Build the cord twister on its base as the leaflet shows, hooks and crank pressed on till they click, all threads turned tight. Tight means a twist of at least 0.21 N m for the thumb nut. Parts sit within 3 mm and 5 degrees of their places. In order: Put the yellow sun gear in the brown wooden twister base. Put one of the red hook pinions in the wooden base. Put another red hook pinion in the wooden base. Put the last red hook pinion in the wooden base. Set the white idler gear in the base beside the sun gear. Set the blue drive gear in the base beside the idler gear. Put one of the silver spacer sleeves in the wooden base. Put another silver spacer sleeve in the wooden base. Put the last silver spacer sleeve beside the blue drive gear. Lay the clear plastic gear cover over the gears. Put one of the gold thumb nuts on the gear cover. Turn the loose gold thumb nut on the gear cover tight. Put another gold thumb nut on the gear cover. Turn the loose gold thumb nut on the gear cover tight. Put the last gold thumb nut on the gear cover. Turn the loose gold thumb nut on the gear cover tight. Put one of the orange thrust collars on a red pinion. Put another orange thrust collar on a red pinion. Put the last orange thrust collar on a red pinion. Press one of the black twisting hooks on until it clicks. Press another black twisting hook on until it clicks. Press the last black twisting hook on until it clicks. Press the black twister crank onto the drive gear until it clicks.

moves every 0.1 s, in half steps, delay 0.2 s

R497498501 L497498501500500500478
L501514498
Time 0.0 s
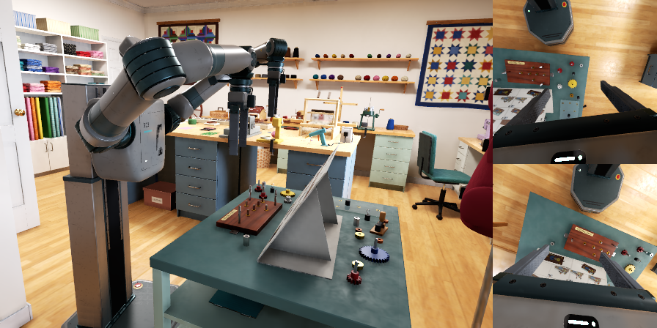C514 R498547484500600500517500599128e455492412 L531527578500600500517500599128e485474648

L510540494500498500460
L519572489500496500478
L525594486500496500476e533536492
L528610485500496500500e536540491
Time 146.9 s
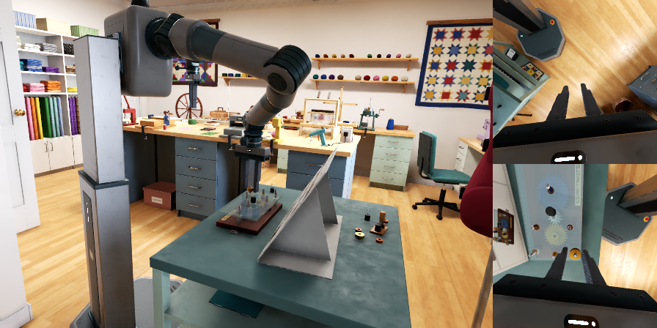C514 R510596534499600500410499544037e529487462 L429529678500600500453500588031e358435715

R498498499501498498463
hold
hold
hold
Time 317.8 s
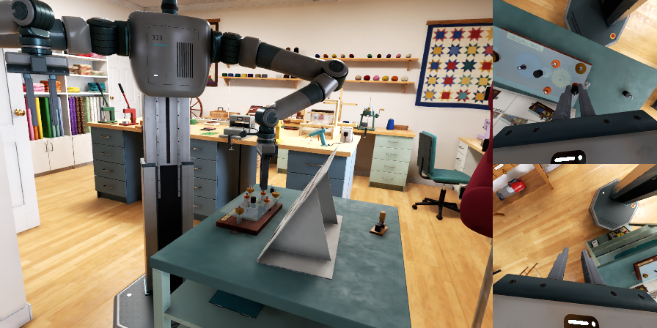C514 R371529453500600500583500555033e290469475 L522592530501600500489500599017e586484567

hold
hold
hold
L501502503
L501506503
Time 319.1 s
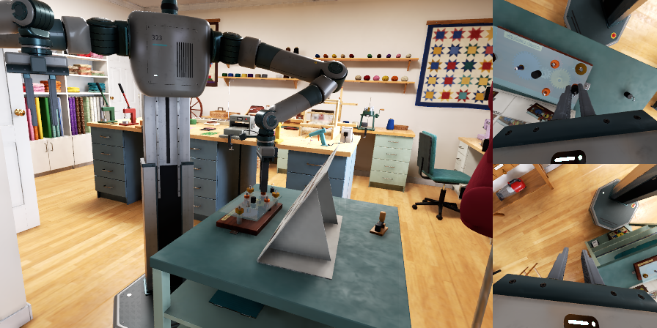C514 R371529453500600500583500555033e290469475 L522594530501600500489500599017e586485567

hold
hold
L501510503
L501502503
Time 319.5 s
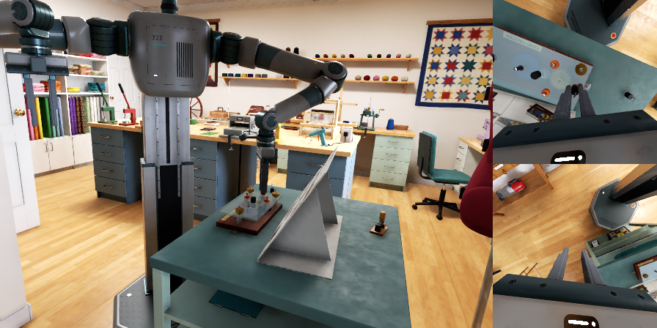C514 R371529453500600500583500555033e290469475 L522595530501600500489500599017e586486567

L501496503
L501492503e501490494
L501488503e504488497
L501486503
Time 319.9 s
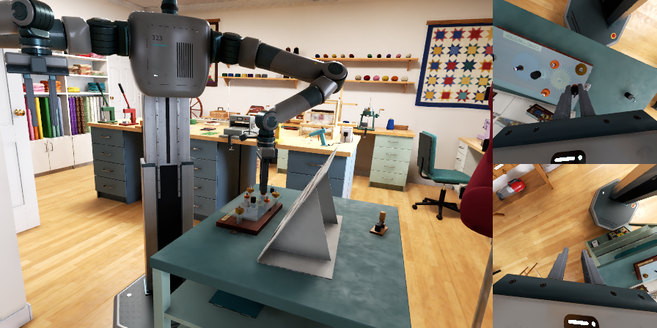C514 R371529452500600500583500555033e290469475 L522595530500600500489500599017e586486567

L499486502
hold
hold
L499492502
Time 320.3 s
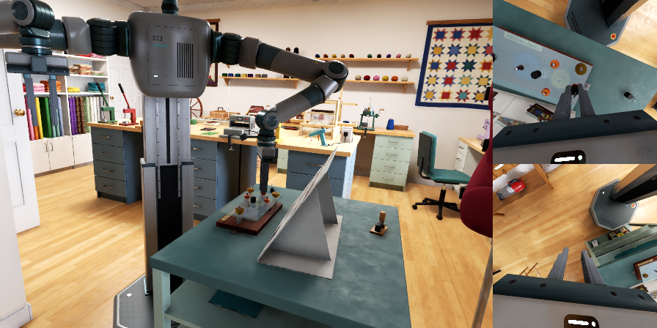C514 R372529452500600500583500555033e290469475 L522594530500600500489500599017e586485567

L499498502500500500514
hold
hold
hold
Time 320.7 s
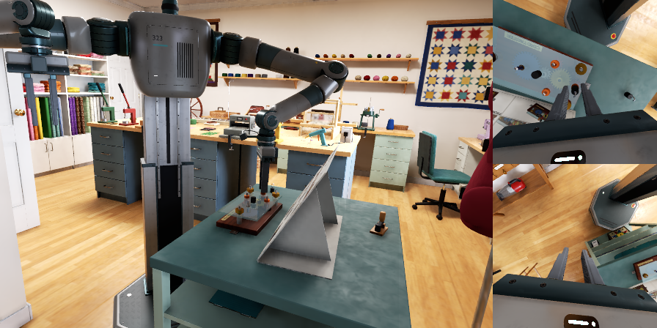C514 R371529453500600500583500555033e290469475 L522594530500600500489500599031e586485567

hold
hold
hold
hold
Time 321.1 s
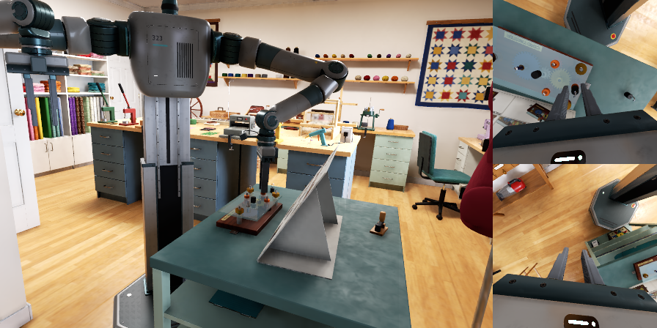C514 R371529452500600500583500555033e290469475 L522594530500600500489500599031e586485567

hold
L499474502
L501444503
L503416504
L505406507500500500507e514446525
L520414519500504500500e513442540
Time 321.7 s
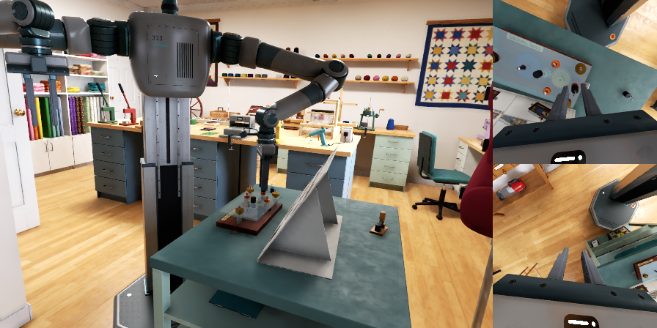C514 R371529452500600500583500555033e290469475 L522590530500600500489500599031e587483568

L535432533500506500500e515446568
L552466557500508500500
L560496577500510500500
L555522597501512498500
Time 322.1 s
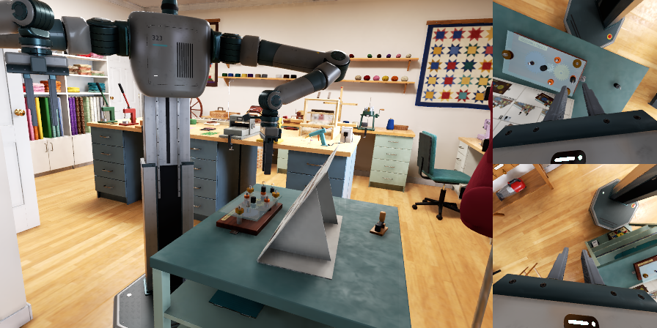C514 R371529452500600500583500555033e290469475 L525575532500600500490500600038e590473576

L543536606501512498500e490506631
L527542612500512500500e483504619
L514544614500512500500e480500611
L503544611500512500500
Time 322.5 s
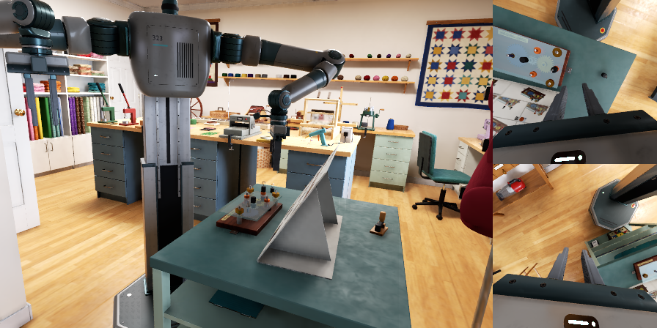C514 R372529453500600500583500555033e290469475 L535577547500600500497500600038e590471599

L494548602501510498500
L491552581
L492558556500504500500
L496560531
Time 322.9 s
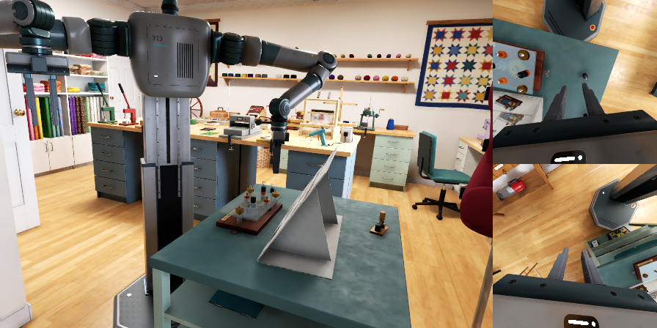C514 R371529453500600500583500555033e290469475 L536586567500600500504500600038e587471616

L497554514e502530479
L497536505e500526482
Le499514493
hold
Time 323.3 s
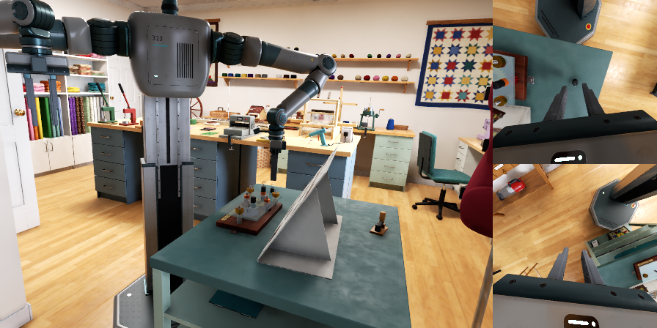C514 R372529452500600500583500555033e290469475 L535596574500600500506500600038e587475614

hold
hold
hold
hold
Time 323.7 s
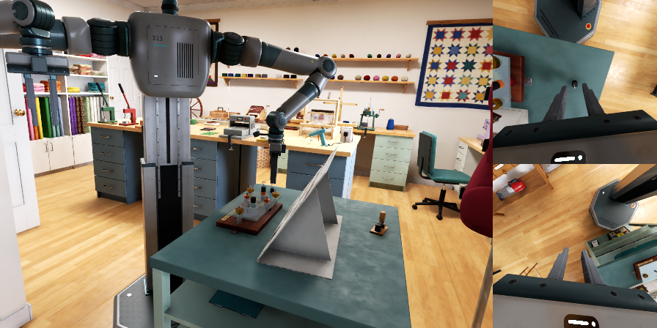C514 R372529453500600500583500555033e290469475 L535598574500600500506500600038e586476614

hold
L499516502
L497532501
L497546501
L500548500
L500542500e496532485
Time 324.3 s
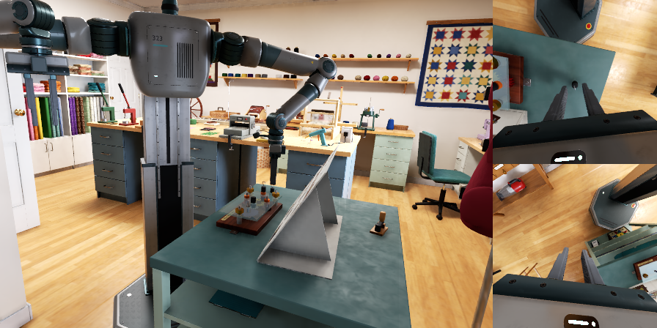C514 R371529453500600500583500555033e290469475 L535601574500600500506500600038e587478612

L499532502
L498518504
L499508502
hold
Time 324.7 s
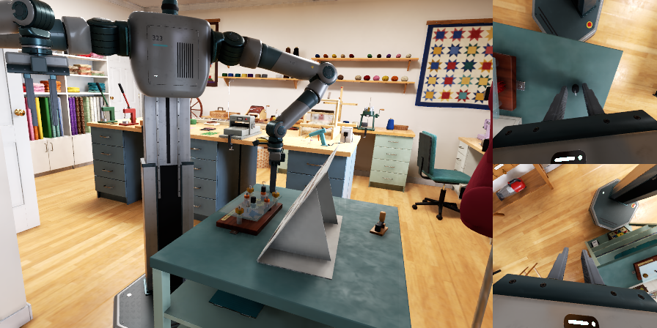C514 R372529452500600500583500555033e290469475 L535609574500600500506500600038e586483609

hold
L499498502500500500462
hold
hold
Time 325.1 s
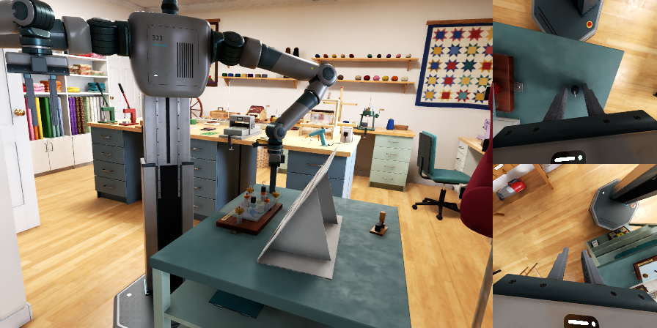C514 R371529453500600500583500555033e290469475 L535610574500600500506500600038e586484608

hold
hold
hold
L498478495
L496454485
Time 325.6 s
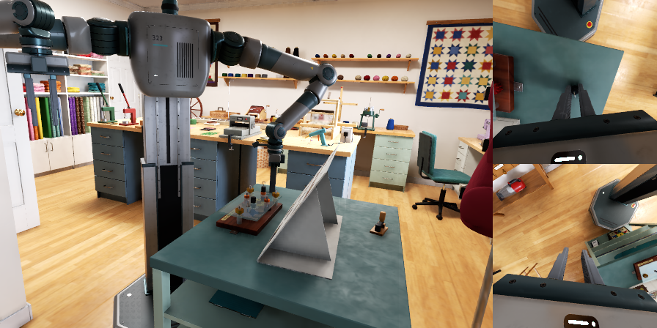C514 R372529453500600500583500555033e290469475 L535610574500600500506500600017e586484609

L494436463
L490432444
L486434421
L483434409
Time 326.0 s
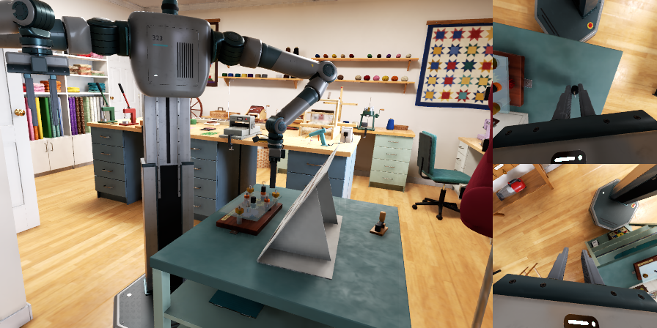C514 R372529453500600500583500555033e290469475 L535602570500600500506500600017e587481610

L482434402
L483434400
L482436397e509500415
L480440396e506500407
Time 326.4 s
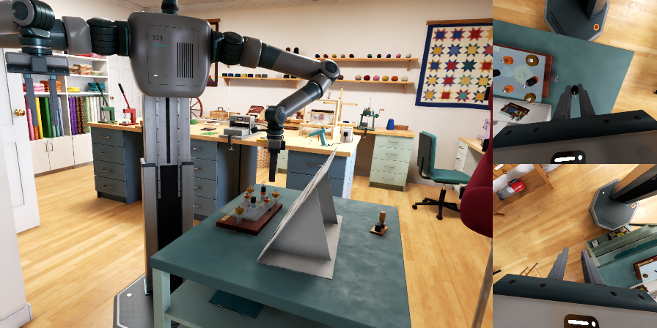C514 R372529452500600500583500555033e290469475 L532590553500600500506500600017e588481603

L480452392
L481470390
L480492392
L482512397
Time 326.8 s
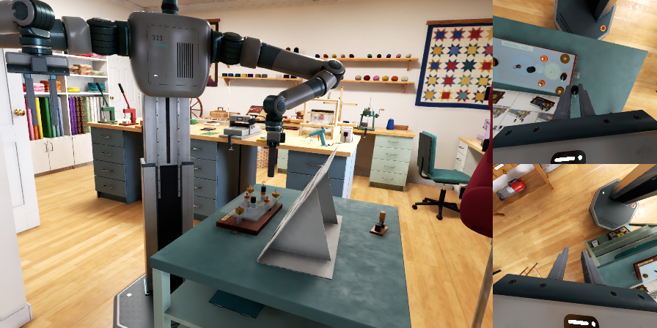C514 R371529453500600500583500555033e290469475 L529581534500600500506500600017e589481588

L484530411
L487538427
L490540448
L493536465
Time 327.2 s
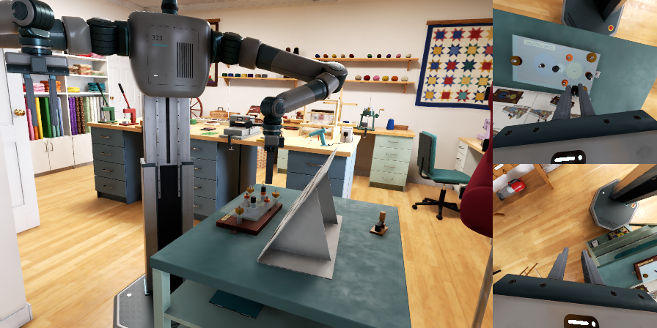C514 R371529452500600500583500555033e290469475 L526583517500600501506499600017e587486570

L497524483
hold
L500502500
hold
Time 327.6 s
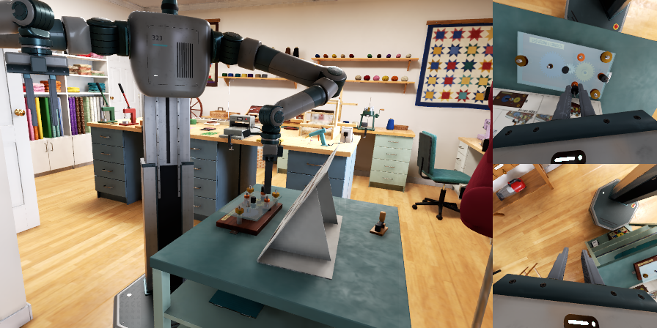C514 R371529452500600500583500555033e290469475 L525589510500600500506500600017e584490563

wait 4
L501502503
L501504503
L499508502
L499510502
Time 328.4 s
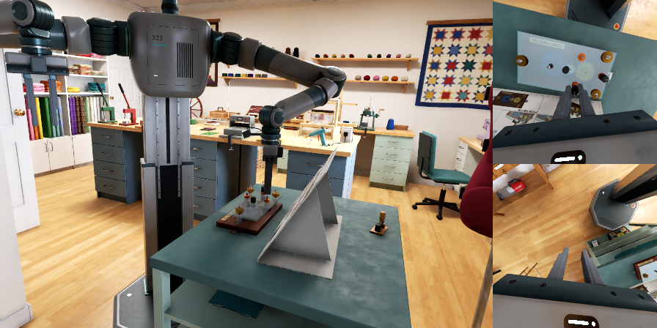C514 R371529452500600500583500555033e290469475 L525589510500600500506500600017e584490563

L499510502
L501510503e497500492
L501508503
hold
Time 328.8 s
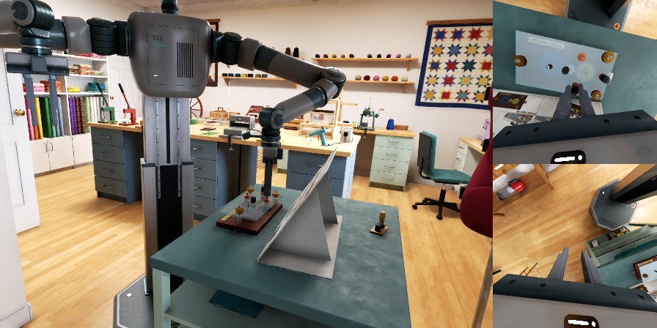C514 R371529452500600500583500555033e290469475 L525591510500600500506500600017e583491562

L499502502
hold
hold
hold
L499502502
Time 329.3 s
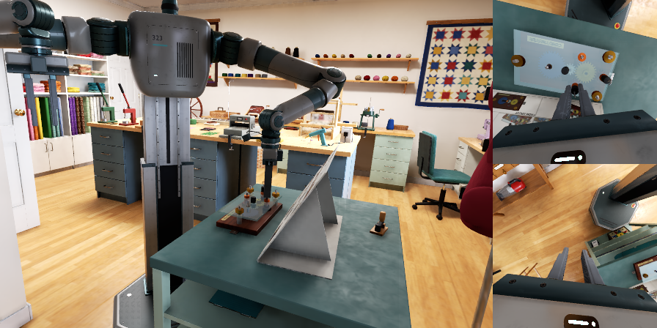C514 R371529453500600500583500555033e290469475 L525593510500600500506500600017e583491562

L501506503
L501510503
L501512503
L499512502
L499514502
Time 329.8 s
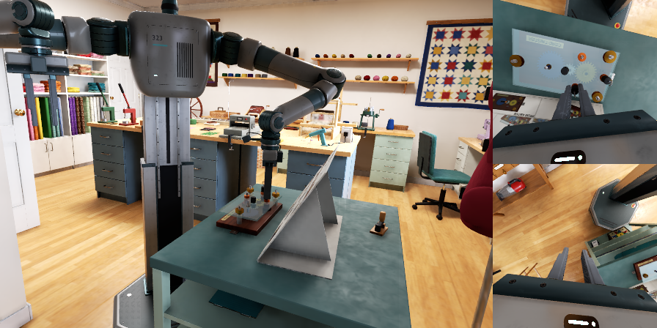C514 R371529453500600500583500555033e290469475 L525594510500600500506500600017e583492562

L499516502
L501518503
L501518503
L501520503
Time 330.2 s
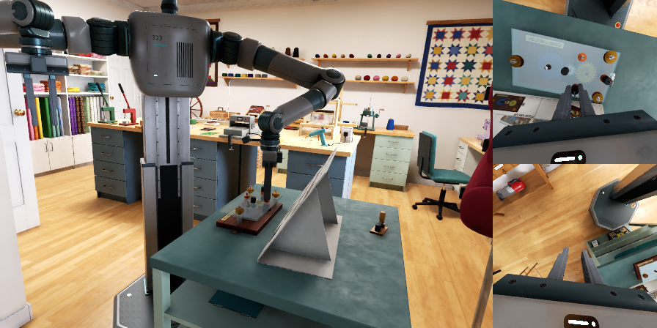C514 R371529453500600500583500555033e290469475 L525594510501600500506500600017e583492561

hold
hold
L501510503
L501504503
L501498503
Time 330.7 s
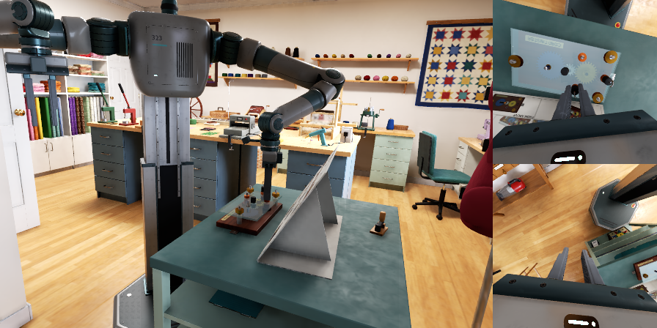C514 R371529453500600500583500555033e290469475 L525595510500600500506500600017e583493561

L501492503
L499488502
L499486502
L499488502
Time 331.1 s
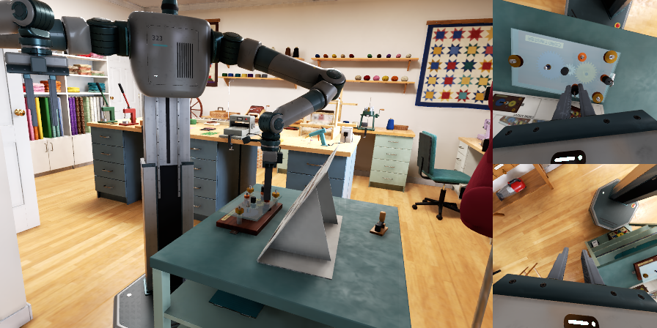C514 R372529452500600500583500555033e290469475 L525594510500600500506500600017e583493562

L499486502
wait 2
L499492502
L499498502500500500514
L499500502
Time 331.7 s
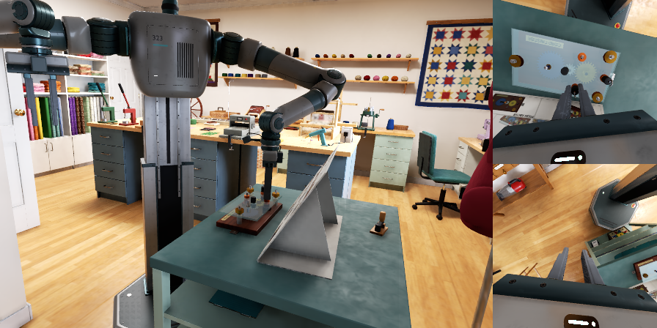C514 R372529452500600500583500555033e290469475 L525594510500600500506500600017e583492562

hold
hold
hold
hold
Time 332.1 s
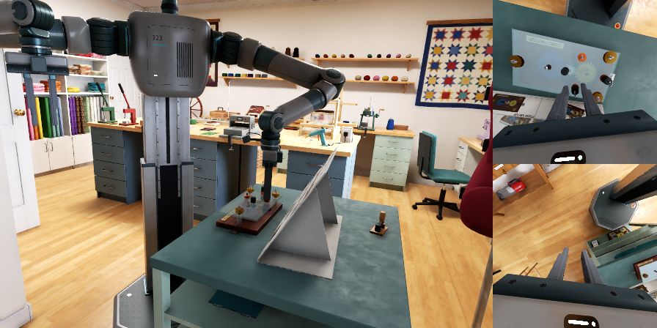C514 R371529453500600500583500555033e290469475 L525594510500600500506500600031e583492562

hold
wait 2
L501470503
L501440503
L503410504
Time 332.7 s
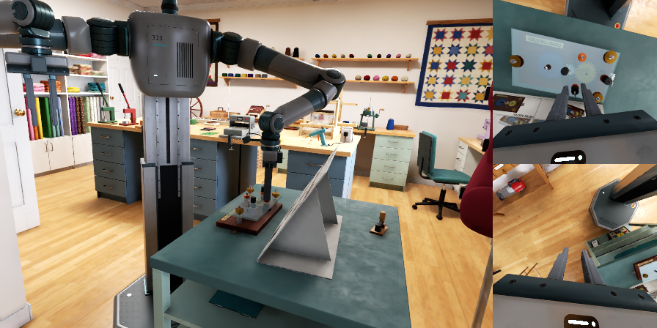C514 R371529453500600500583500555033e290469475 L525594510500600500506500600031e583492562

L508402511500500500507e517446515
L521412526
L540434545
L560466568
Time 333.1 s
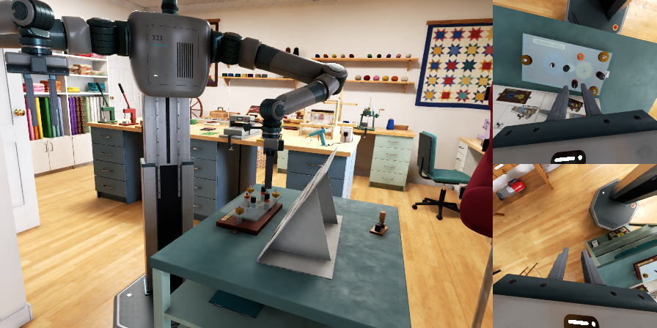C514 R371529452500600500583500555033e290469475 L525582511500600500506500600036e585486564

L575492582
L583512593
L588522597
L588526597
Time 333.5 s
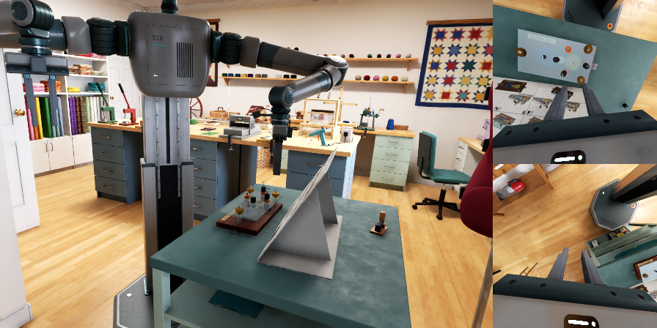C514 R371529452500600500583500555033e290469475 L534573520500600500506500600038e589478580

L589528596501500498500
L589528596
L589528596
L588528597
